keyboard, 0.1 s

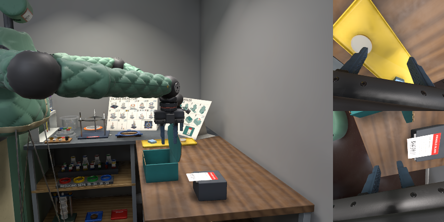R 5 278 1032, 0 100 0, 99 0 15, 36. L 61 404 1753, 0 100 0, -67 0 -74, 85. Base. Camera 503, 0 15 99, 100 2 0

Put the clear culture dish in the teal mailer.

L> d11 f2 w20 q2
